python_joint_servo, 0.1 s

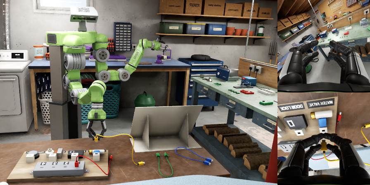R joints 42 -26 84 61 43 -134 -13, 379 -505 144, 8 -23 -97, 95 31 1, 0, tips 18 -6 143, 18 6 143, -18 14 146, -18 -14 146. L joints 40 5 73 74 139 81 -133, 496 641 542, 54 83 -10, 71 -52 -48, 29, tips 18 23 147, 18 -23 146, -18 -23 146, -18 23 146. Torso joints 739. Base. Camera 916 -1624 726, -26 93 -26, 96 28 4
right.servo_j([0.739, -0.460, 1.468, 1.058, 0.753, -2.339, -0.232])
right.gripper.move(0.000)
right.move_thumb(0.018, -0.006, 0.143)
right.move_index(0.018, 0.006, 0.143)
right.move_middle(-0.018, 0.014, 0.146)
right.move_ring(-0.018, -0.014, 0.146)
left.servo_j([0.700, 0.087, 1.272, 1.288, 2.419, 1.420, -2.327])
left.gripper.move(0.029)
left.move_thumb(0.018, 0.023, 0.147)
left.move_index(0.018, -0.023, 0.146)
left.move_middle(-0.018, -0.023, 0.146)
left.move_ring(-0.018, 0.023, 0.146)
torso.move(0.739)
base.move(0.000, 0.000, 0.000)

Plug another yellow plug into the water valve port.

right.servo_j([0.743, -0.464, 1.410, 1.079, 0.715, -2.270, -0.266])
right.gripper.move(0.004)
right.move_thumb(0.018, -0.010, 0.144)
right.move_index(0.018, 0.010, 0.145)
right.move_middle(-0.018, 0.011, 0.145)
right.move_ring(-0.018, -0.010, 0.145)
left.servo_j([0.700, 0.086, 1.273, 1.289, 2.420, 1.421, -2.327])
